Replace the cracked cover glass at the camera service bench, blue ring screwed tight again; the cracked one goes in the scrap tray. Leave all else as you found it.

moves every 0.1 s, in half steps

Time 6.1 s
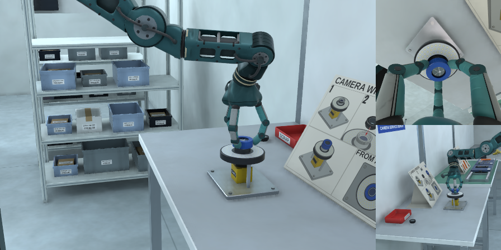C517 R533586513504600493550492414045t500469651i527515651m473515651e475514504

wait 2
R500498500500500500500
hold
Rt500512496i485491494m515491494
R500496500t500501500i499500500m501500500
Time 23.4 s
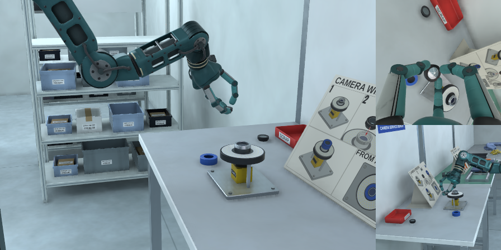C517 R528574559561579508550469419029t500472652i511506646m475514651e442541520

hold
B506500500
B517500500
B530500500
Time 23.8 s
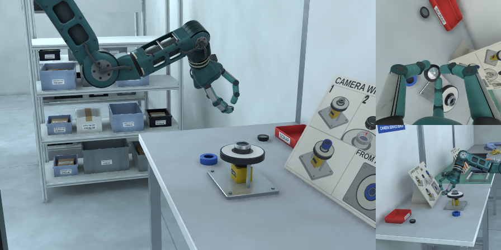C517 R529574560561579508550469419029t500472652i511506646m475514651e445541520

B541500500
B551500500
B558500500
B563500500
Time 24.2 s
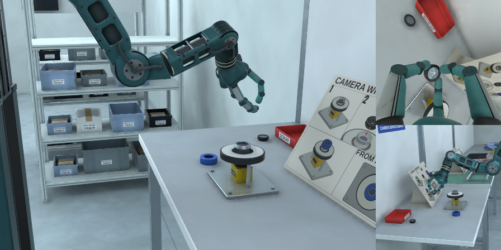C517 R551574564561579508550469419029t500472652i510506646m475514651e465541524

B566500500
B566500500
B563500500
B558500500
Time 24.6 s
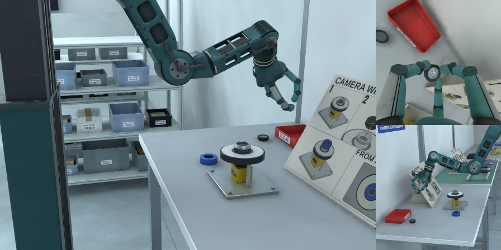C517 R579574569561579508550469419029t500472652i510506646m475514651e492541529

B551500500
B541500501
B530500501
B518500500
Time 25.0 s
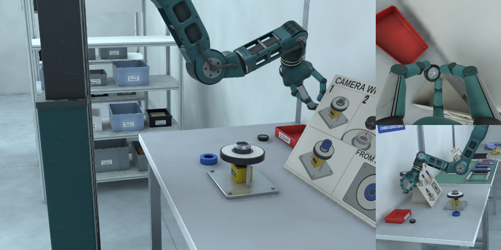C517 R596575572560579508550470419029t500472652i510506646m475514651e510541532

hold
hold
hold
hold
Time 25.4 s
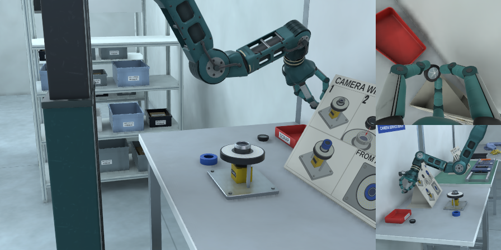C517 R598574572561579508550469419029t500472652i510506646m475514651e512541532

hold
hold
hold
hold
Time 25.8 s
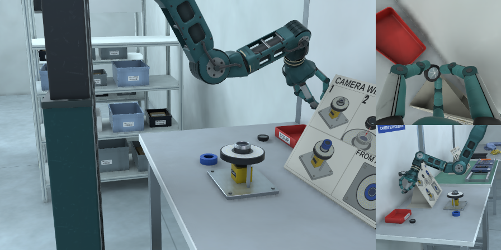C517 R598574572561579508550469419029t500472652i510506646m475514651e512541532

hold
hold
R500504516500498500500
R498512534500494500500
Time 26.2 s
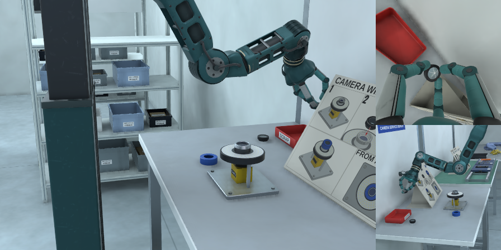C517 R598574573561579508550469419029t500472652i510506646m475514651e512541533

R497530552500492500500
R493550562500488500500
R493566566500486500500
R495574566500486498500
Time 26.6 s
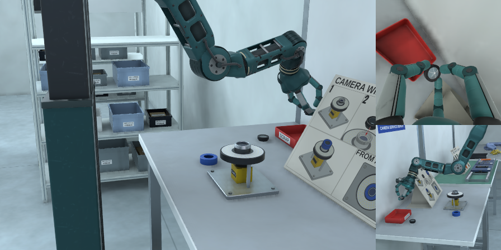C517 R597584586560579512557469424029t500472652i510506646m475514651e513539537

R495574562500486500500
R494566554502488500500
R496548542502490500500
R497532528
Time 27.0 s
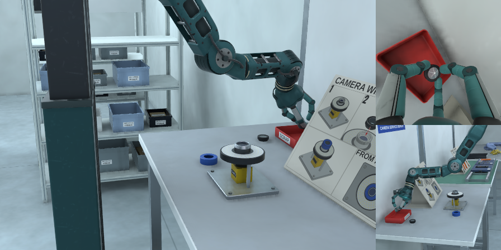C517 R596597597559579517562469428029t500472652i510506646m475514651e516536543

R499516514500496500500
hold
hold
hold
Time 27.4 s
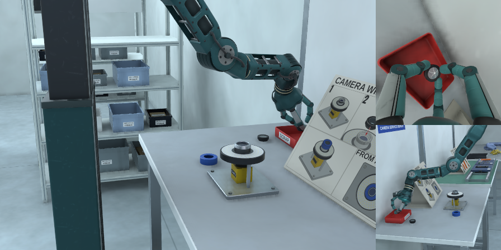C517 R596600599559579519564469430029t500472652i510506646m475514651e518535544

R496514496502500500500
R492530495
R492536495t500513495m514491495
R496530500
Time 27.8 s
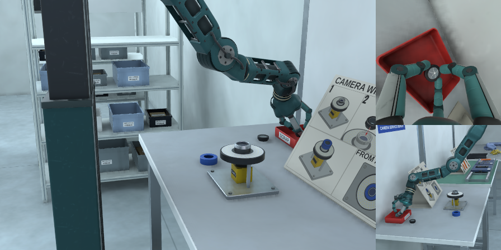C517 R595606598559579519564470429029t500472652i510506646m475515652e518535544

R500526500
R500522500
R500512500
R500504500
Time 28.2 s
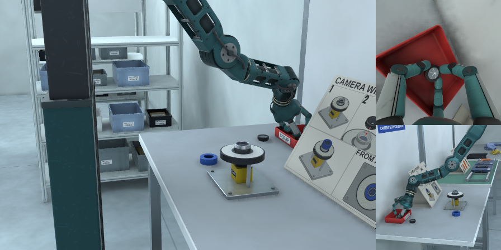C517 R595609599559579519564469429029t500472652i510506646m475515652e519533545

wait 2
Rt500509497m512493496
Rt500503499m504498499
R498500500t500499500m499500500
Rt500499500i501501500
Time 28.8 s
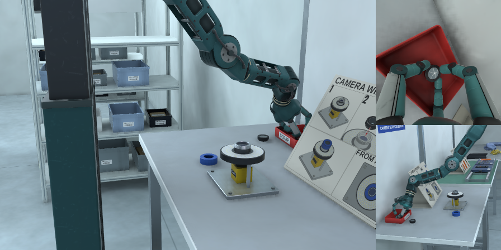C517 R595609599559579519564470429031t500471652i510506646m474515652e519533545

R500500500t500499500i502501500m499501500
R500496500t500498500i503502501m498501500
R500482498t500494500i508505502m495503500
R498470500t500492500i515509504m494503500
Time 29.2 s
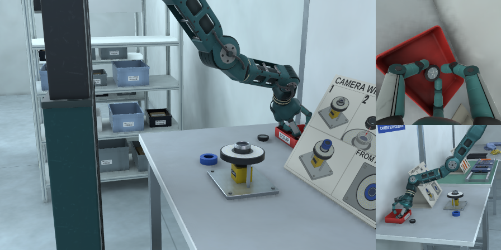C517 R595608599558579519564470430038t500467652i514508647m471517652e519534544

R498458500500494498500t500496500i515509504m497502500
R490452501502484496500i512507504
R463454504504468496500
R437460507505454494500i504502501
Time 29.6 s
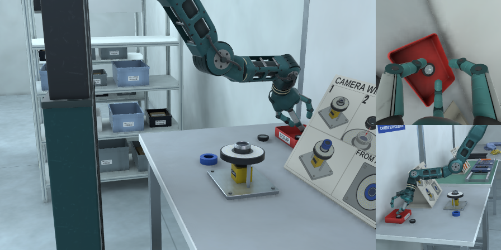C517 R591598599557577528572470437056t500463652i530517652m468519652e514538541

R414474511505446492500
R402490514507442493500
R408508514507444493500
R424522512505452492500
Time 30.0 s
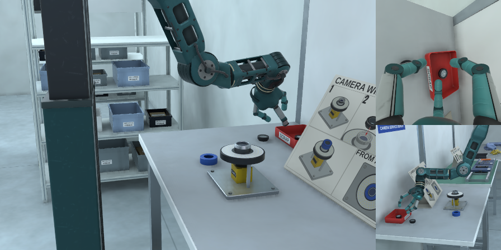C517 R572595602545573552589467469057t500463652i532518652m468519652e504543535

R447526508504464496500
R467522505502476498500
R486512503502488498500
hold
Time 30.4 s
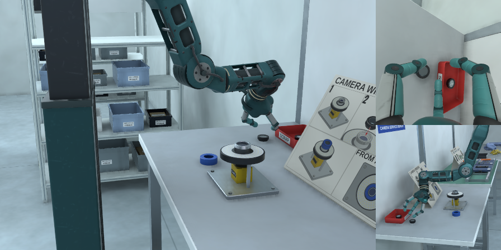C517 R564600604536570561593465486057t500463652i532518652m468519652e502544534

hold
hold
R500514498498500500500
R498528496
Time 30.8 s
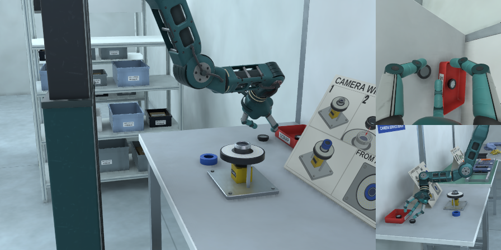C517 R563602604536571561593465486057t500463652i532518652m468519652e502544534

R498534496
R498534498
R498530500
R500524500
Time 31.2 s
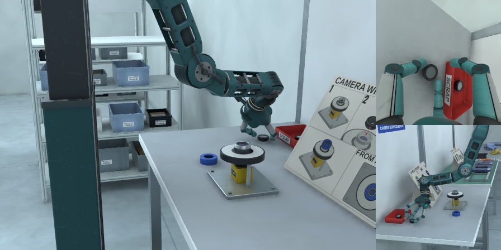C517 R563608603536571561593465486057t500463652i532518652m468519652e503544535

R500514500
hold
hold
Rt500502500i498499500m502499500
Rt500508500i493496500m507496500
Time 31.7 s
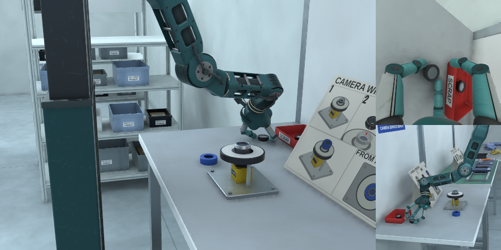C517 R563610603536571561592465486055t500465652i531518652m469518652e503544535

Rt500506500i496498500m505497500
Rt500504499i495497499m506497498
Rt500501500i499499500m502499500
Rt500499500i497498500m499500500
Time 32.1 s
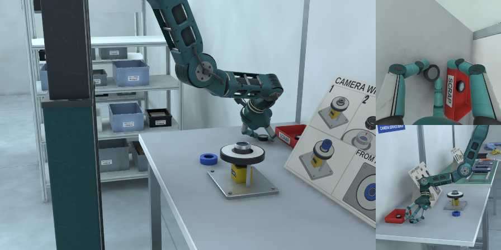C517 R563610603536571561593465486044t500469652i526515652m473515652e503544535

Ri497498501
hold
Rt500503499i497498499m505497499
Rt500509498i491495496m511493497
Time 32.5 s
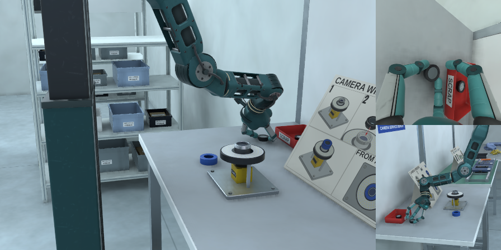C517 R563610603536571561593465486041t500470652i522513652m474515652e503544535

Rt500513496i486492493m517490493
Rt500513496
R500498498t500514495i492495496m516491493
R500482498500502502500i497498499
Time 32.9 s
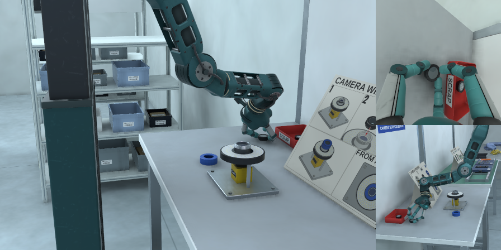C517 R563609603536571561593465486028t500471652i509505645m476514652e503544535

R503466494500508502500
R517454476500520500500
R531450451500532500500
R546454428500540500500
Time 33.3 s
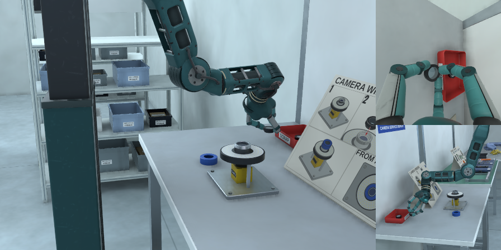C517 R568599596545571554589465470028t500471652i508505646m476514652e499546532

R555464413500546500500
R557476414500544498500
R552486423500540498500
R540492442500530500500
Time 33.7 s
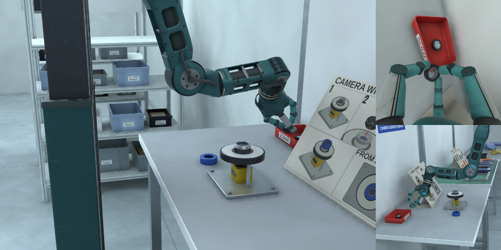C517 R580595578560571537576465445028t500472652i508505646m475514652e496547527

R526496461500520500500
R512498481
R503500494
hold
hold
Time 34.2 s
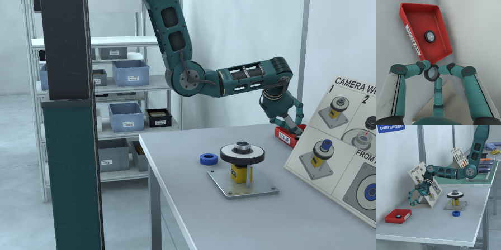C517 R582594574562571534572465440028t500472652i508505646m476514652e496547526

R500500500500502500500
B494500500
B483500500
B469500500
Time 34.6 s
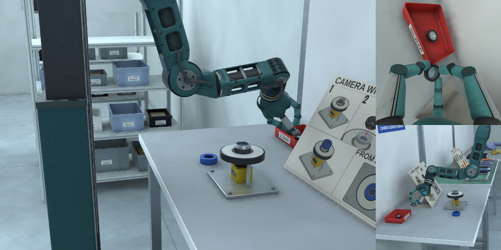C517 R579595573562571533572466440028t500472652i508505646m476514652e493547525

B458500499
B449500499
B442500499
B437500500
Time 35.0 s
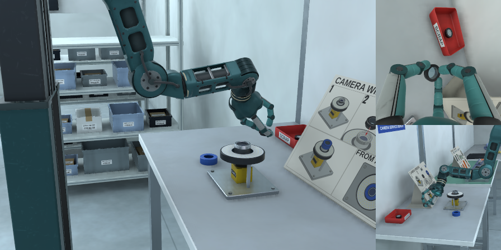C517 R556594569562571533572465440028t500472652i508505646m476514652e473547521

B435500500
B435500500
B438500499
B443500499
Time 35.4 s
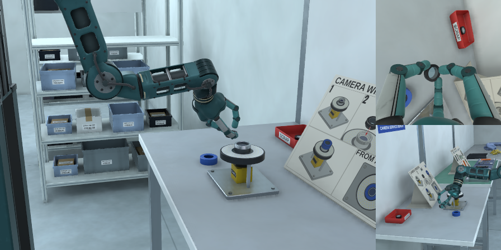C517 R529594564562571533572465440028t500472652i508505646m476514652e445547516

B451500500
B462500500
B473500500
B485500500
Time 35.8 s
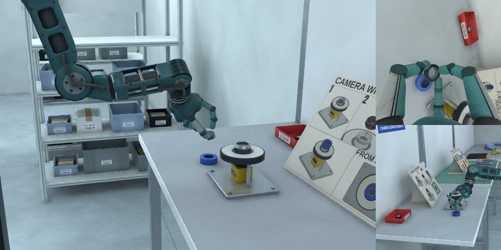C517 R514594561563571533572465440028t500472652i508505646m476514652e428547513

hold
hold
hold
hold
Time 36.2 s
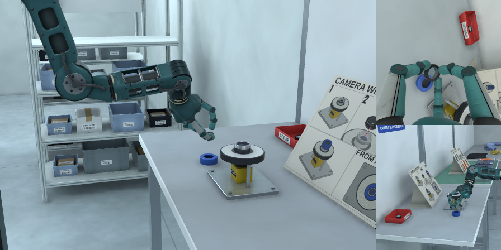C517 R514594562562571533572465440028t500472652i508505646m476514652e427547513

hold
hold
hold
hold
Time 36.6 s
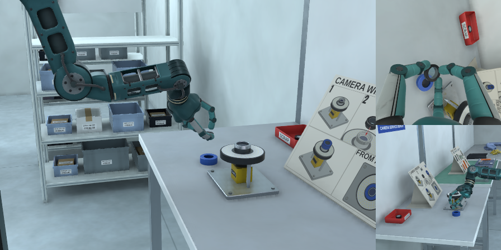C517 R514594561562571533572465440028t500472652i508505646m476514652e427547513

R510498483500506500500
R516494461500512500500
R525482438500518500500
R532468423500524500500
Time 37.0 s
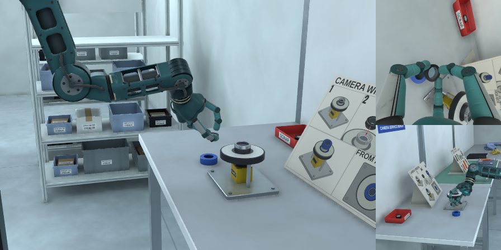C517 R518592552565571527565465433028t500472652i508505646m476514652e427547512

R539452412500530500500
R544444408498534500500m515490494
R544446406498534500500
R542452404500532500500
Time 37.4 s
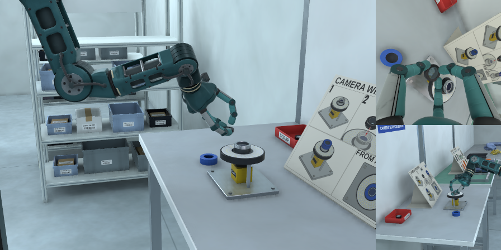C517 R527581531570571511548465419028t500472652i508505646m475514652e430547509

R542466406500530498500
R539486414498528500500
R531502435498522500500
R519512456500516500500
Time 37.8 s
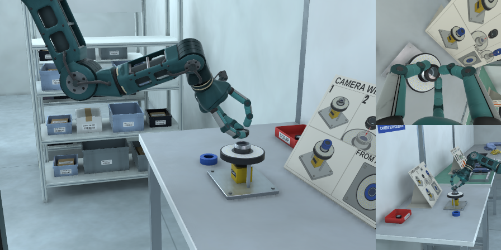C517 R535578515570571498532465412028t500472652i508505646m475514652e435545505

R508510479
R503502494
hold
R500500500498502500500
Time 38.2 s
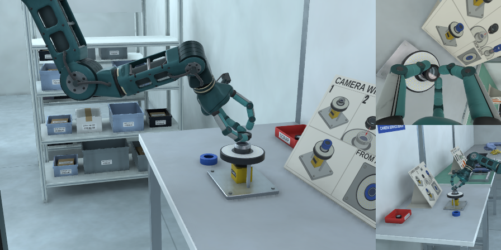C517 R535579513570571496530465411028t500472652i508505646m475514652e436545505

hold
R500500502500500500500
R500500502
R496506502
R494512501
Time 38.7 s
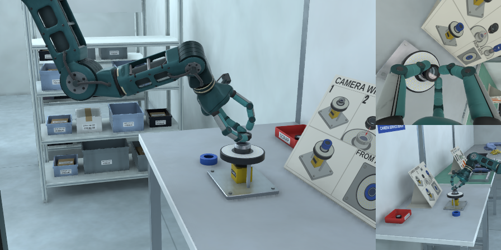C517 R535579513570571496530465411028t500472652i508505646m475514652e435545505

R496514502
R498514502
R500514502
R500512500
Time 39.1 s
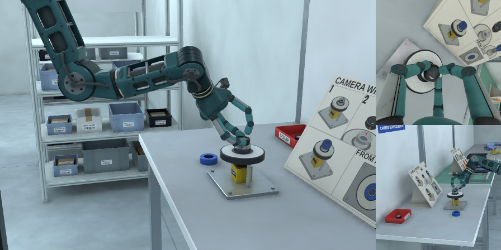C517 R535582513571571496530465411028t500473652i508505646m475515652e434545505

hold
hold
R498506502
hold
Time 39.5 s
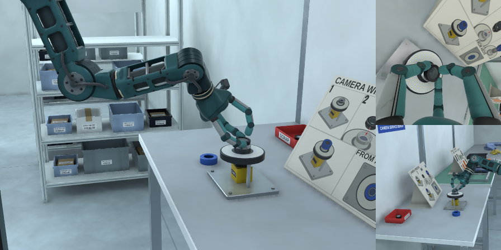C517 R535583513571570496530465411027t500473651i508505646m474515652e434545505

Rt500509497m513492495
R498504502t500503499m505497499
Rt500499500m499500500
R498502502t500499500i501501500
Rt500498500i502501501m499501500
R500498502t500498500i503502501m499501500
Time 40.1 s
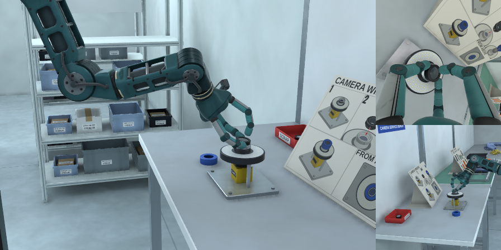C517 R535583513570571496530465411031t500471652i509505646m472516653e434545505

R500494500t500494500i508505502m496502499
R500482500t500488500i520511504m490505499
R498470504500500502500t500489501i521512505
R492462519501504510500t500494501i517510504m495503500
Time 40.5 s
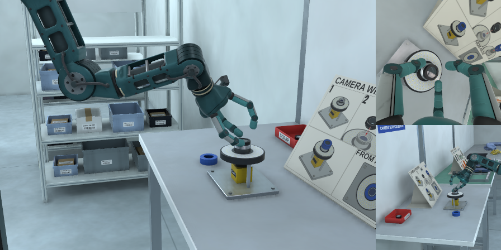C517 R534580514570571496530465411057t500460652i526515650m464521652e435545505

R482464538502508520500m499500500
R467482563505514533500i505503501
R455504584504516539500
R452526594504516543500
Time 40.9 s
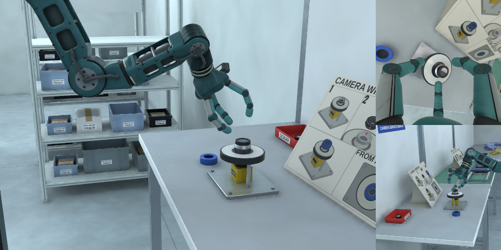C517 R527576526553584492529473408067t500458653i535520652m463521652e439543510

R455544590506518543500
R460560580506518543500
R465572571506516543500
R470576557506516539500
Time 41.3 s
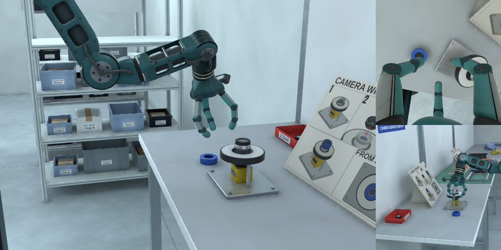C517 R517589543523597490523484404067t500458653i536521652m463521652e445540517

R480570542507514533500
R487556527505510525500
R492538517504506517500
R495518508
